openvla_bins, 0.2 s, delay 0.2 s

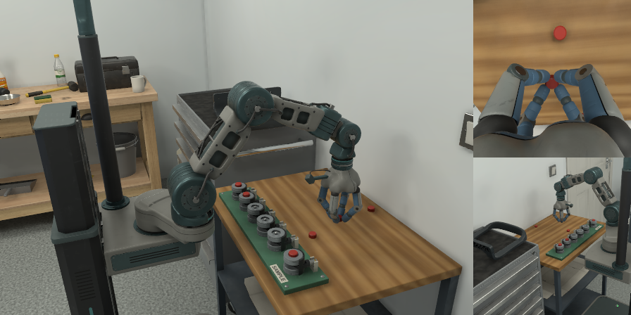R 303 172 1228, 4 92 39, 52 -35 78, 18, tips 0 -18 156, 18 0 156, 0 19 156, -19 0 157. Base. Camera 714, -3 -92 -39

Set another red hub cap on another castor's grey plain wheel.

93 119 136 128 128 128 5 128 128 128 128 128 128 128 128 128 128 128 128 128 128 128
